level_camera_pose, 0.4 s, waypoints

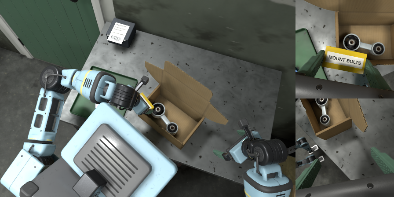R 285 936 220, -26 90 35, 79 0 61, 110. L -26 1004 403, 31 92 24, 59 1 -81, 84. Base. Camera 1161, -1 92 39, 100 1 0
R571734305474590535579500561110 L493751351531592524559501419084 B500500500

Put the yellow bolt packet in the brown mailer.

L532757341525592532577501436082
